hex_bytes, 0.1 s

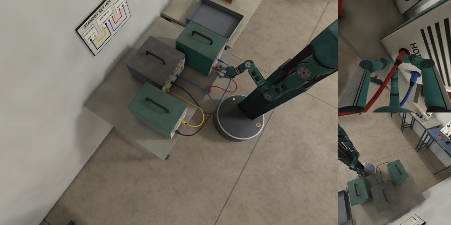R 370 1248 733, -71 54 46, 24 -42 87, 26, tips 0 -17 153, 24 14 153, -16 9 152. Base. Camera 2102, -3 96 29, 100 3 0

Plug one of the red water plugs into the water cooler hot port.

800800800800800800DDD80081580080C8127FE80D7F27FC800800800
